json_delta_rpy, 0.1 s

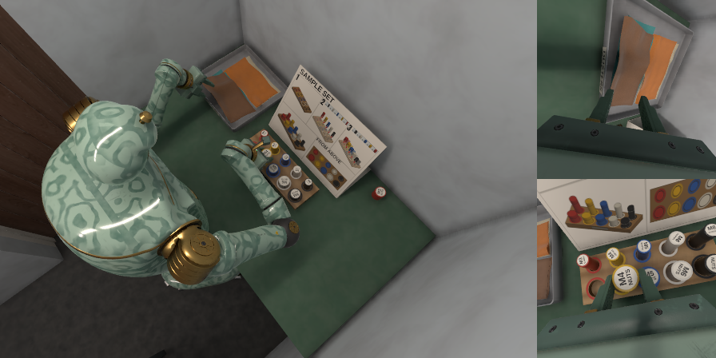R 447 -41 104, 57 -3 -82, -4 -100 1, 41. L 445 313 139, 52 -3 -85, 85 -8 52, 45. Base. Camera 149 -416 1164, 21 26 -94, 76 -66 -1

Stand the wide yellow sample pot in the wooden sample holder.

{"right": {"position": {"x": -0.1, "y": 5.3, "z": -4.3}, "grip": 0.34}}
